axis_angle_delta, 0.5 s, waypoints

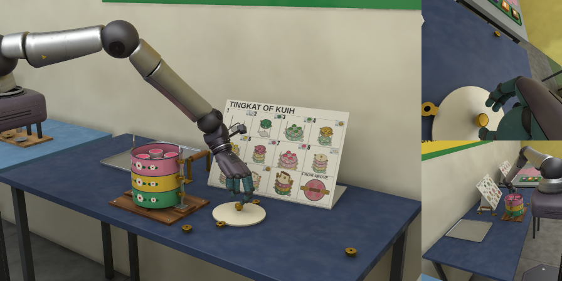R 443 -540 59, 0 0 -100, -25 -97 0, 33, tips 15 23 124, 23 71 125, 6 71 126, -10 40 66, -21 39 60. Base. Camera -689 -1319 659, 75 59 -30, 61 -79 -1

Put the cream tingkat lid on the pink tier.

position: 0.0 0.1 -2.8; thumb: 0.0 0.0 0.0; index: 0.0 0.0 0.0; middle: 0.0 0.0 0.0; little: 0.0 0.0 0.0
base: 0.0 0.0 0.0
